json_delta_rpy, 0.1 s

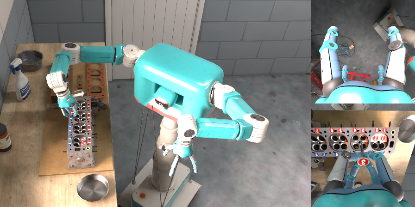R 474 -302 250, -13 23 -96, 99 -5 -15, 2, tips 0 -8 120, 7 0 121, 0 7 120, -7 0 121. L 461 278 311, 0 0 -100, 0 -100 0, 126, tips 0 73 123, 73 0 123, 0 -73 123, -73 0 123. Base. Camera 1300 597 1441, -64 -36 -68, -54 84 8

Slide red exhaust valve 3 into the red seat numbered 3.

{"right": {"position": {"x": -0.3, "y": 2.6, "z": -5.4}, "rotation": {"roll": 0.1, "pitch": -0.1, "yaw": 0.0}, "grip": 0.00}}
